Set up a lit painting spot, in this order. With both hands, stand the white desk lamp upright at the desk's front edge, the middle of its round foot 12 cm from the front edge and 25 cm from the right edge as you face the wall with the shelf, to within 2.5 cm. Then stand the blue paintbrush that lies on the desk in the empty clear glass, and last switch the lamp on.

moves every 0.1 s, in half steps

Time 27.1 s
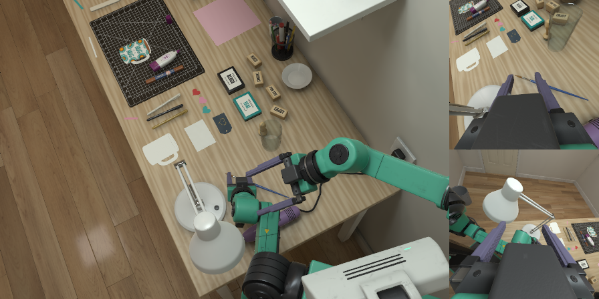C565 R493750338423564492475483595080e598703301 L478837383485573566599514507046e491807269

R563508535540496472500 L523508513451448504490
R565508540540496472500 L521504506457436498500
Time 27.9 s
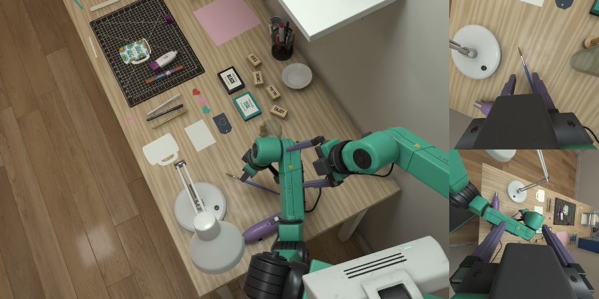C565 R517754354446581523461452579080e603696291 L484839383474596509561509579036e513805311

R539506524516498488500e513502498 L508508494502462478497
R534504519514500489500e509502498 L506510495503470482500
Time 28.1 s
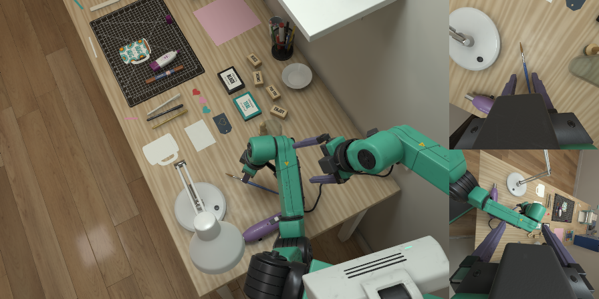C565 R522755358450582528458449575080e605696291 L485841383482598506546503589033e515804312

R529502515511500491500e510502501 L503510497504478487500
R516502509 L501504498502490492500
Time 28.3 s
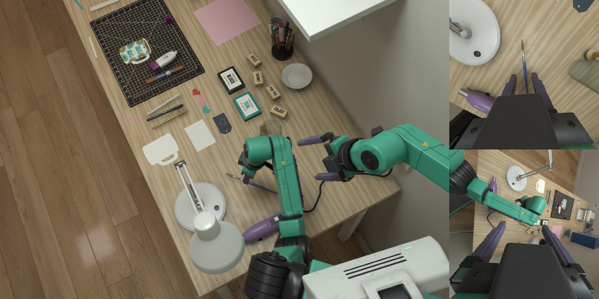C565 R525755359452582531457447573080e606696291 L485842383486599506540500592033e516803313

R506500502
L500498500500500500500
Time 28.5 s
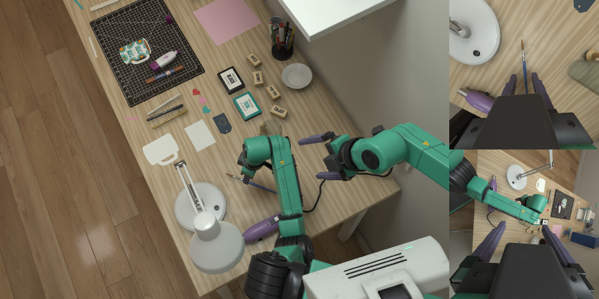C565 R525755360452582531457447573080e606696291 L485842383487599506540500592033e516803313

L501498498
hold
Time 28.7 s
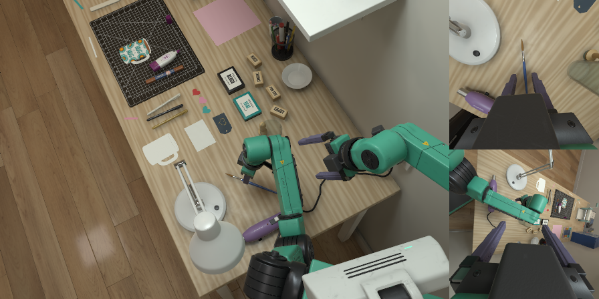C565 R525755360452582531457447573080e606696291 L485842383487599506540500592033e516803313

hold
L498514499
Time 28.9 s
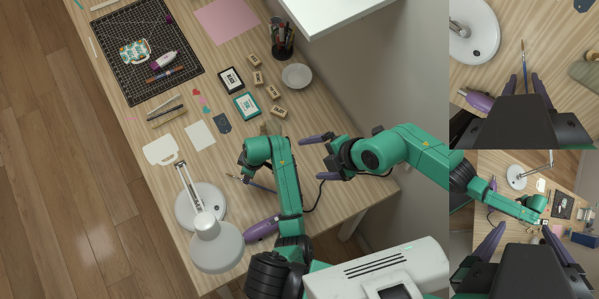C565 R525755359452582531457447573080e606696291 L485842383487599506540500592033e516803313

L496530501
L493538502
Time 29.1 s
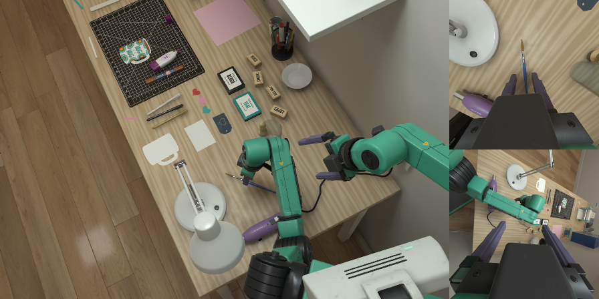C565 R525755359452582531457447573080e606696291 L484845383487599505540500592033e515804313

L493538502
L496536501
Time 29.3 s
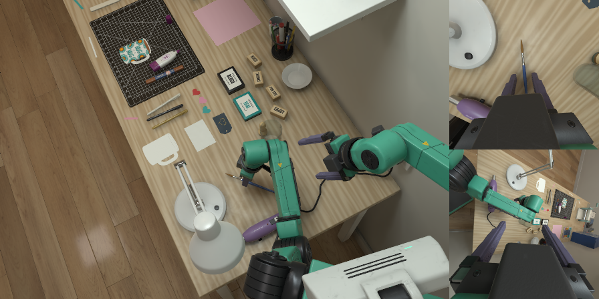C565 R525755360452582531457447573080e606696291 L483851384487599505540500592033e514804313

L496532499502500499500
L496528499
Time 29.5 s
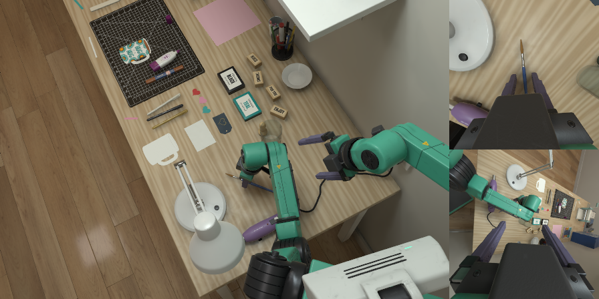C565 R525755360452582531457447573080e606696291 L483854384487599506540500592033e514804312

L498522499
L498516501
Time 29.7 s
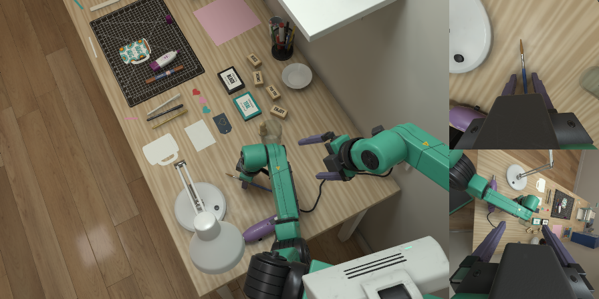C565 R525755359452582531457447573080e606696291 L483857384487599506540499592033e513805311

L498512499
hold
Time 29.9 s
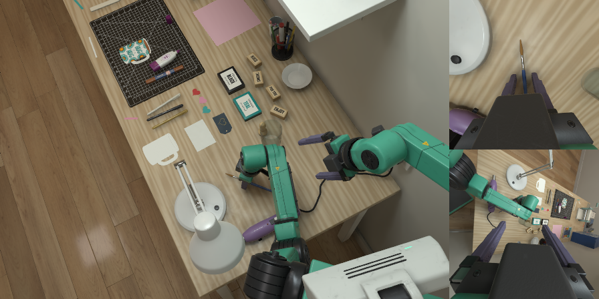C565 R525755360452582531457447573080e606696291 L482858384487599506540499592033e513805311

hold
L501498498500500500467
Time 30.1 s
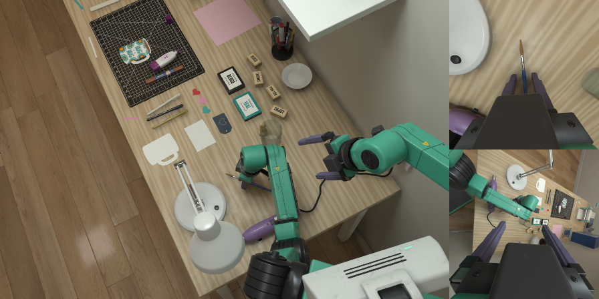C565 R525755360452582531457447573080e606696291 L482858384487599506540499592033e513805311

hold
hold
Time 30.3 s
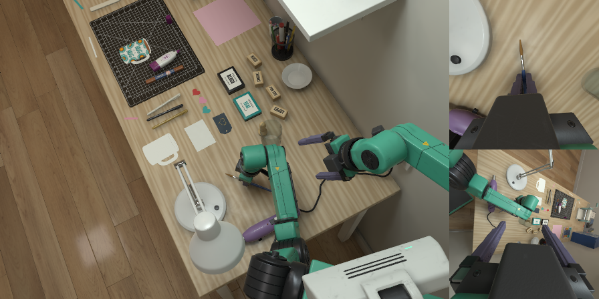C565 R525755359452582531457447573080e606696291 L482858384487599506540499592008e513805311

hold
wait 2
L501474496
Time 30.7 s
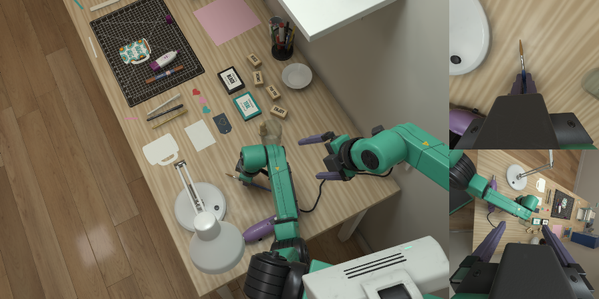C565 R525755360452582531457447573080e606696291 L482858384487599506540499592008e513805312

L502446499
L502418507508504494500e500496515
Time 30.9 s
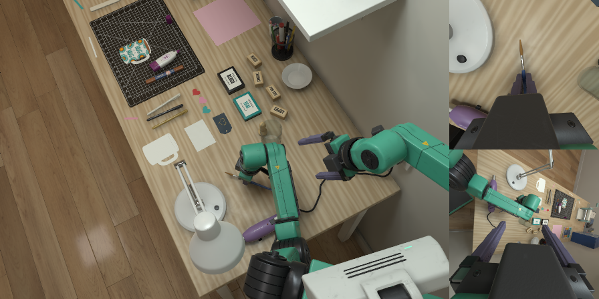C565 R525755360452582531457447573080e606696291 L483853384488599507540499592008e514804312

L503402518516510488500
L503392538529516486500
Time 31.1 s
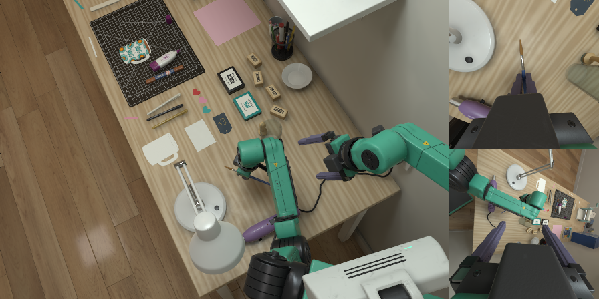C565 R525755360452582531457447573080e606696291 L483843386492599513543492590008e514804313

L503386561542522485500
L504384576554524493500
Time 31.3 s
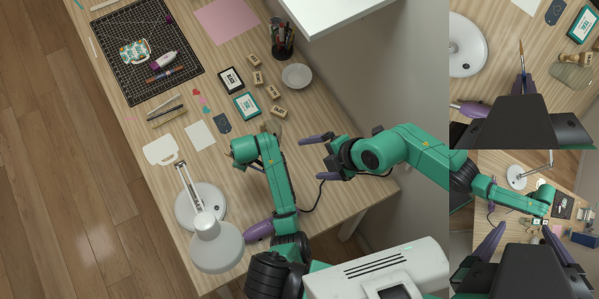C565 R525755359452582531457447573080e606696291 L483831392499596527549477584008e514803316

L506386585561526504500
L510394586565526519500
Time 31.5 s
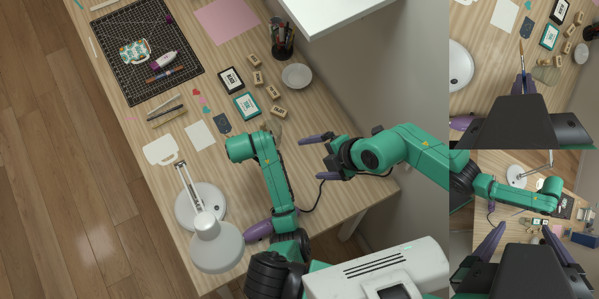C565 R525755360452582531457447573080e606696291 L483822399501591543554464576008e514802317

L513402583567524533500
L519412575567526543500
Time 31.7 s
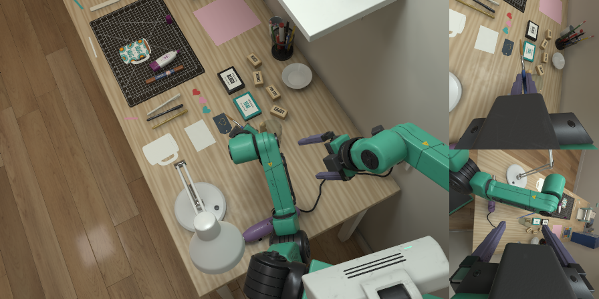C565 R525755360452582531457447573080e606696291 L485809411498574567567452556008e513803315

L525424564563526548500
L532436555555528552500
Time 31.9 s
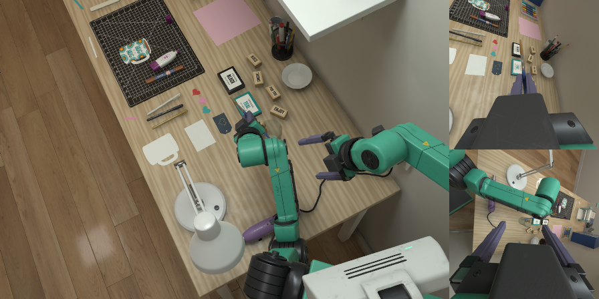C565 R525755359452582531457447573080e606696291 L486802416494561579577452543008e512806311

L538446547551528553500
L544460536543528550500
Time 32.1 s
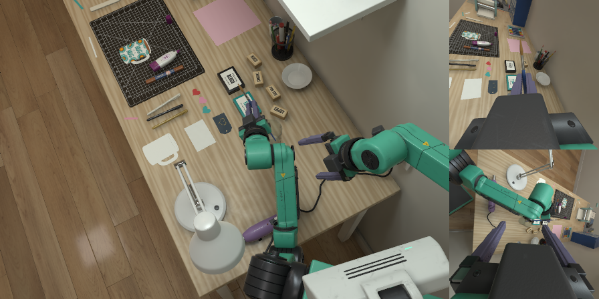C565 R525755359452582531457447573080e606696291 L491795423493540591591465522008e509807307

L545472524538526547500
L545482516530522540500
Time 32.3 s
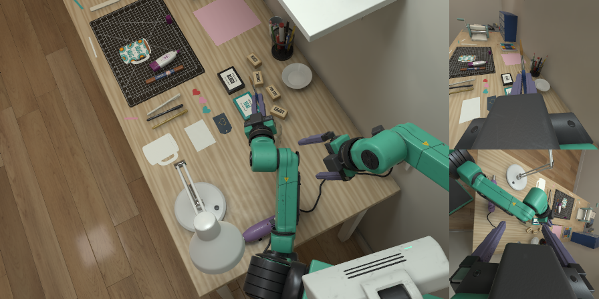C565 R525755360452582531457447573080e606696291 L495791427496526596597479510008e506809304

L545490509524518532500
L541496504517514526500
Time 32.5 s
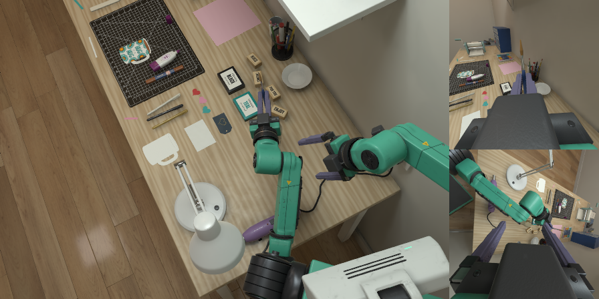C565 R525755359452582531457447573080e606696291 L500790428500517599600491502008e504809302

L532498499513512519500
L520498497507508511500
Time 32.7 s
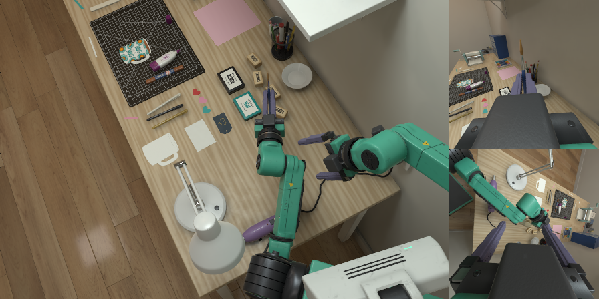C565 R525755360452582531457447573080e606696291 L504790428503512599600498497008e503810301

hold
hold
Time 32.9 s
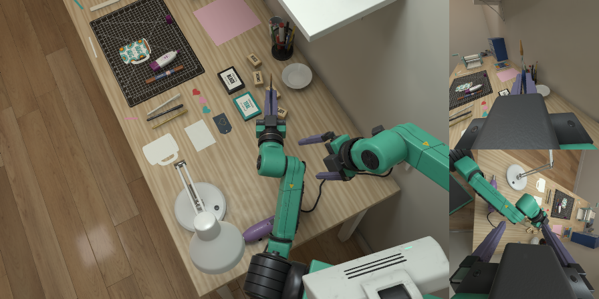C565 R525755359452582531457447573080e606696291 L504790428504511599600500496008e502810301

hold
L500514500
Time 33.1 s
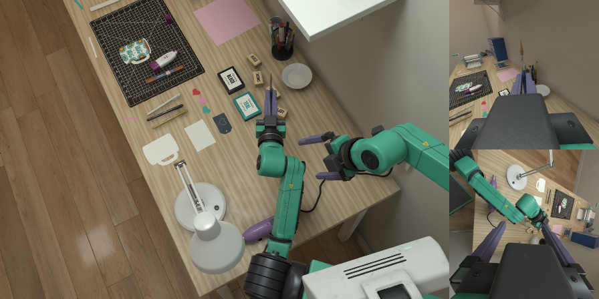C565 R525755360452582531457447573080e606696291 L504790428504512599600500496008e502810301

L500532500498498499500
L499550498
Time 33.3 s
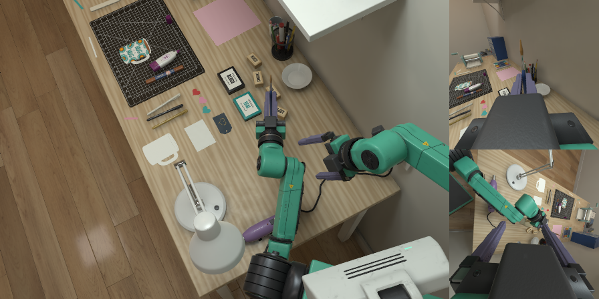C565 R525755359452582531457447573080e606696291 L504794429504512599600500496008e503810300

L499560496
L501566496
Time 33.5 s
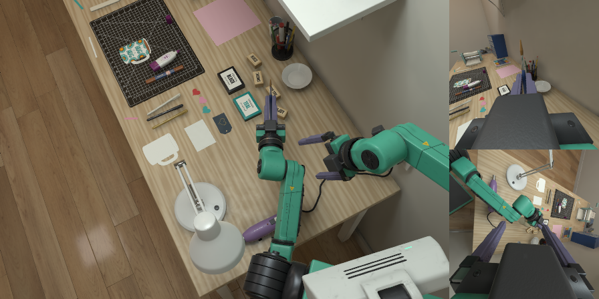C565 R525755360452582531457447573080e606696291 L504798428503512599600500497008e504810298

L502566494
L502560494
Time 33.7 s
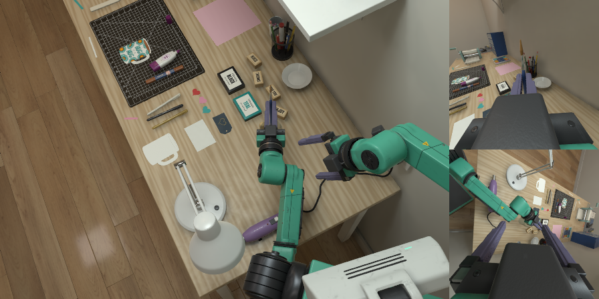C565 R525755359452582531457447573080e606696291 L504807428503512599600500497008e506810297

L500552494
L501544496
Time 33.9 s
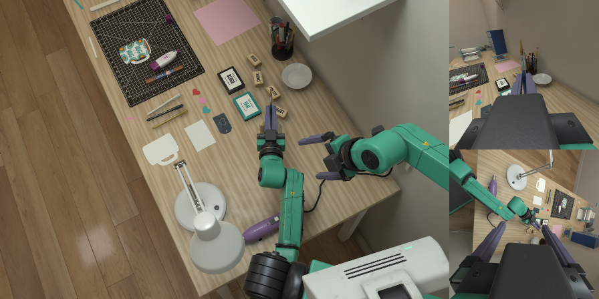C565 R525755360452582531457447573080e606696291 L504813428503512599600500497008e508810296

L501536496
L501526496
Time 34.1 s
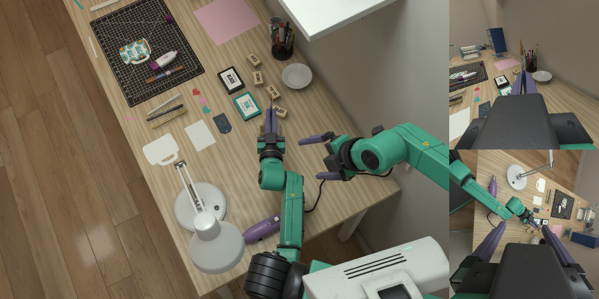C565 R525755359452582531457447573080e606696291 L504817428503512599600500497008e509810296

L499518496500500500526
L501508498
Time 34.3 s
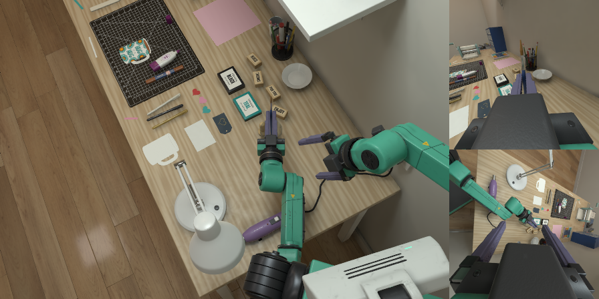C565 R525755360452582531457447573080e606696291 L504820428503512599600500497013e510810295

hold
L501498498
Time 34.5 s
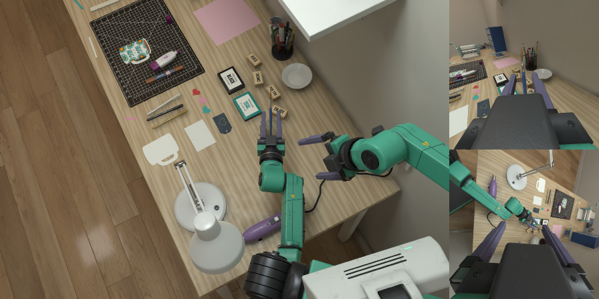C565 R525755359452582531457447573080e606696291 L504820428503512599600500497034e510810296

hold
hold
hold
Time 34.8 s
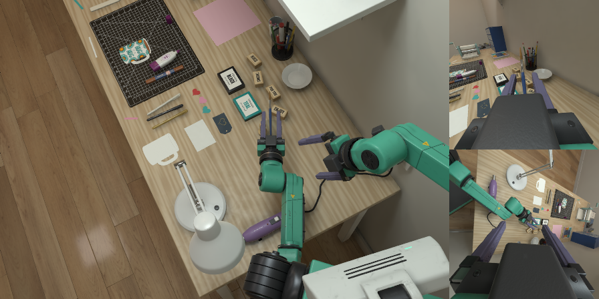C565 R525755359452582531457447573080e606696291 L504820428503512599600500497034e510810296

L491492474498498499500
L477488451492494498500
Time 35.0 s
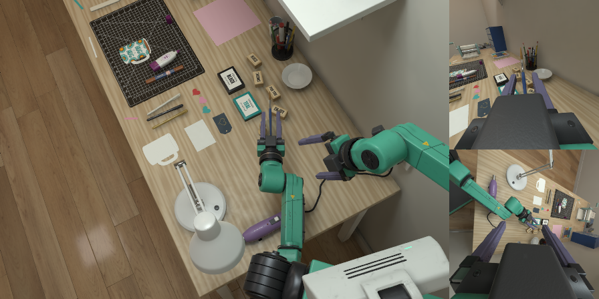C565 R525755360452582531457447573080e606696291 L504820426503513599600499497034e510810294

L449498435481486492500
L421512429472478488493
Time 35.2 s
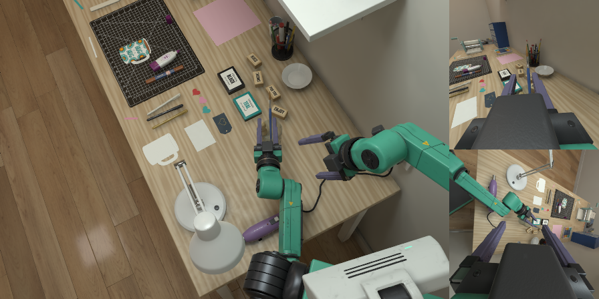C565 R525755360452582531457447573080e606696291 L499820419499519598600497502034e508810288

L399526424461470482500
L390536421452464479482
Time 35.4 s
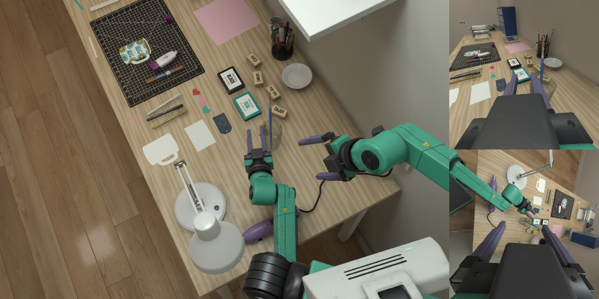C565 R525755359452582531457447573080e606696291 L488822411491532594599492513027e506810283

L390542413446458478500
L398544403442456477491e494502513
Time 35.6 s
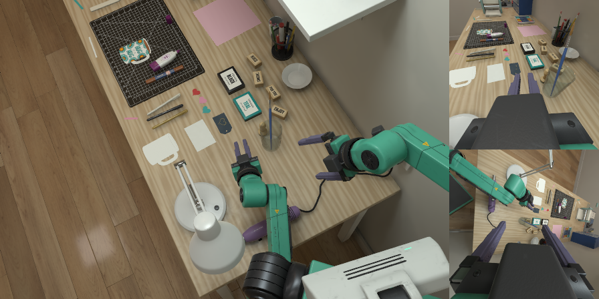C565 R525755359452582531457447573080e606696291 L477827403481550584595488528016e505810282

L410542390440454476500
L423536381440456476495
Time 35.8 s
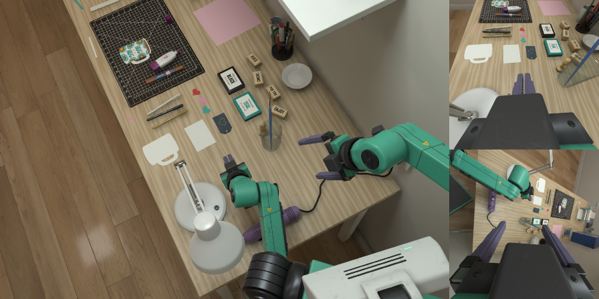C565 R525755360452582531457447573080e606697291 L467831392474568568588488546003e504811284

L443534383444460477500
L462530390452464479500
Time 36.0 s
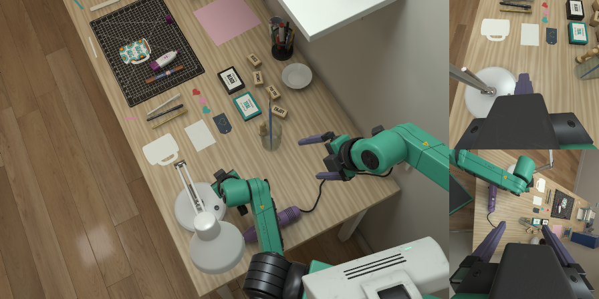C565 R525755359452582531457447573080e606696291 L460835380472582549580491560000e504811287

L478528406461470484500
L489528424470478487500
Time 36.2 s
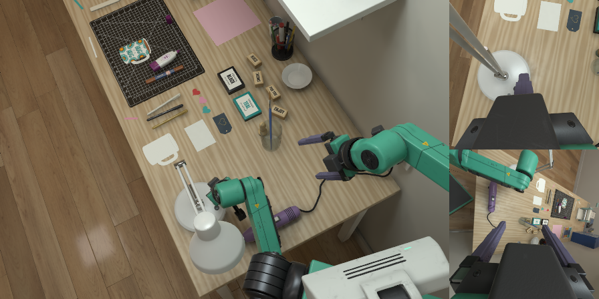C565 R525755360452582531457447573080e606696291 L458837372472589537574494567000e505811288

L495530446479484492500
L499528468487490496500
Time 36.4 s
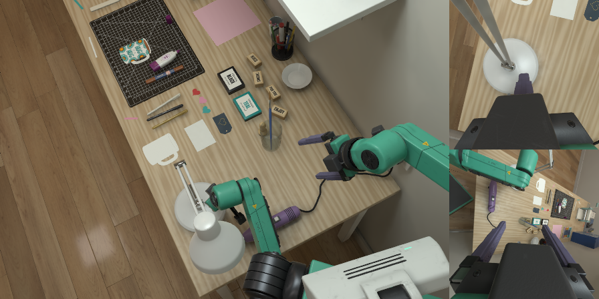C565 R525755359452582531457447573080e606696291 L457841364474593526568498573000e505811288

L501518484
hold
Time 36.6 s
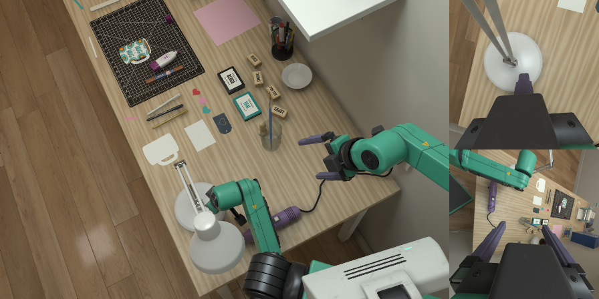C565 R525755359452582531457447573080e606696291 L457844362474594523567500575000e506811288

hold
hold
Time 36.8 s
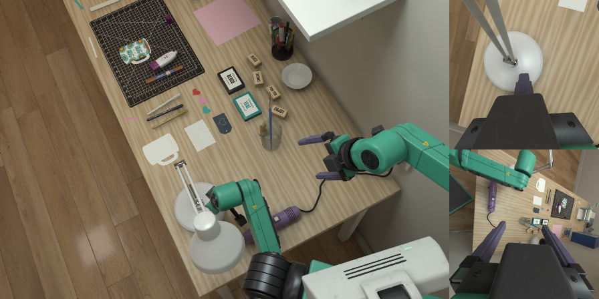C565 R525755360452582531457447573080e606696291 L457844362474594523566500575000e506811288

L500510500
L500524500
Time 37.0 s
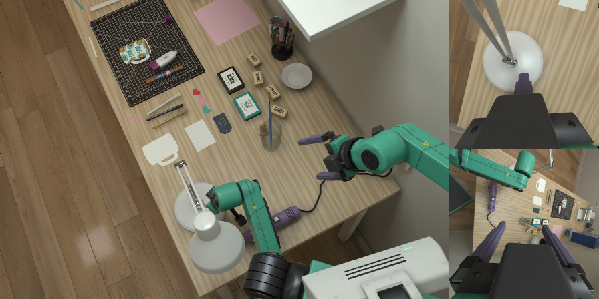C565 R525755359452582531457447573080e606696291 L457846362474594522566500575000e506811288

L501528498
L501524496502502501500
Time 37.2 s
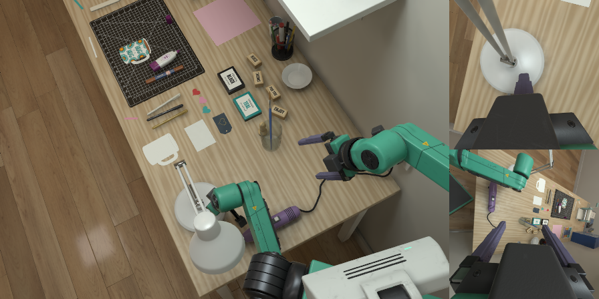C565 R525755360452582531457447573080e606696291 L457849362474594523567500575000e506811287

L502518499
L502514499
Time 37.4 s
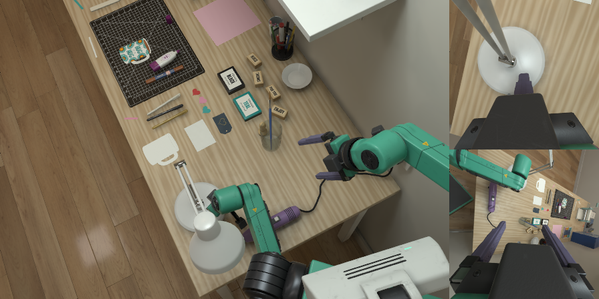C565 R525755360452582531457447573080e606696291 L457850362474594523567500574000e506811285

L501510498
L501508498
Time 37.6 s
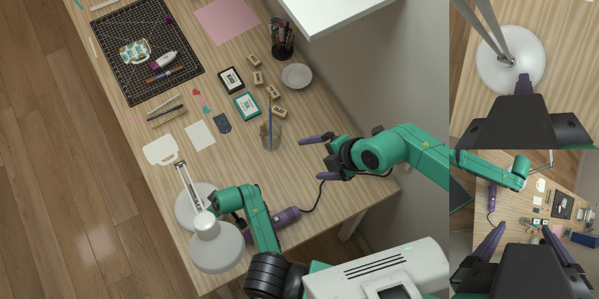C565 R525755359452582531457447573080e606696291 L457852362474594523567500574000e506811285

L501504498
L501500498
